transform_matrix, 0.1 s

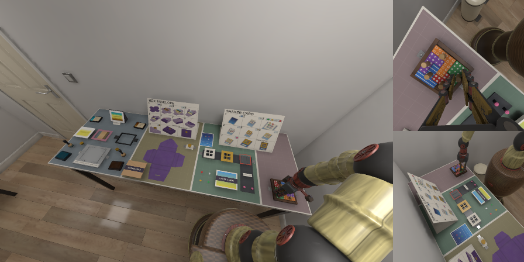R 347 -269 46, 0 0 -100, -66 75 0, 20. Base. Camera 50 201 922, 61 11 -78, 18 -98 0
matrix: -0.752 -0.659 0.001 0.347 -0.659 0.752 -0.001 -0.269 0.000 -0.002 -1.000 0.046; gripper: 0.020
base: 0.000 0.000 0.000

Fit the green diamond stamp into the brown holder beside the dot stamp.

matrix: -0.752 -0.659 0.005 0.347 -0.659 0.752 -0.004 -0.269 -0.001 -0.006 -1.000 0.087; gripper: 0.060
